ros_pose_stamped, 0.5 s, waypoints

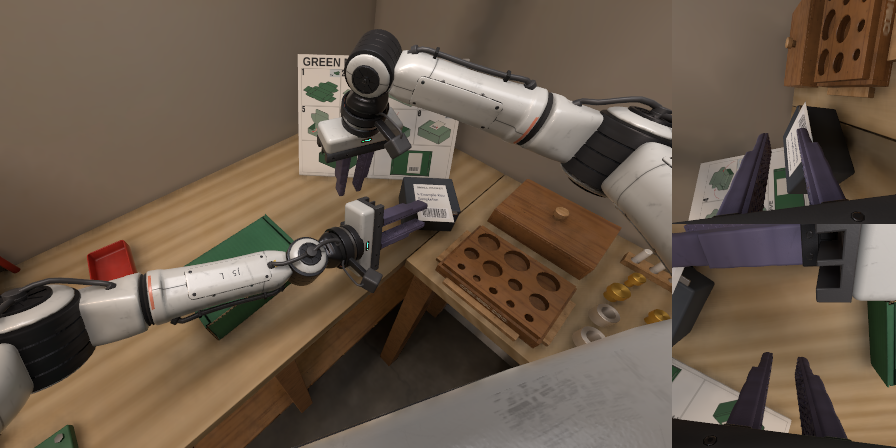R 550 -172 145, 20 2 -98, -9 100 0, 26. L 455 -284 122, 29 -94 -21, -34 10 -94, 30. Base. Head -17 51. Camera 143 -22 552, 61 -18 -77, -29 -96 0
right_pose: {position: {x: 0.5502, y: -0.1725, z: 0.1450}, orientation: {x: -0.047, y: 0.994, z: 0.007, w: 0.102}}
right_gripper: {position: 0.0263}
left_pose: {position: {x: 0.4547, y: -0.2844, z: 0.1219}, orientation: {x: -0.227, y: 0.742, z: -0.630, w: 0.000}}
left_gripper: {position: 0.0302}
base: {forward: 0.0000, left: 0.0000, turn_left: 0.000}
head: {pan: -0.293, tilt: 0.886}

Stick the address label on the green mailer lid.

right_pose: {position: {x: 0.5570, y: -0.1018, z: 0.1452}, orientation: {x: -0.107, y: 0.989, z: 0.012, w: 0.101}}
left_pose: {position: {x: 0.4621, y: -0.3052, z: 0.0892}, orientation: {x: -0.235, y: 0.752, z: -0.616, w: -0.001}}
base: {forward: 0.0000, left: 0.0001, turn_left: 0.001}
head: {pan: -0.294, tilt: 0.886}
